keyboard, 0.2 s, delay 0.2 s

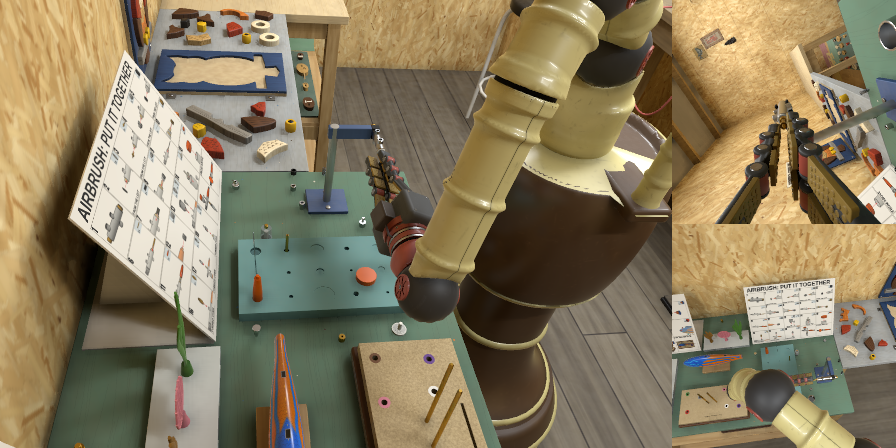R 131 540 733, -15 0 99, -40 92 -6, 7. Base. Camera 713, 7 68 73, 100 -10 0

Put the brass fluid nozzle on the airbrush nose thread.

> w2 x7
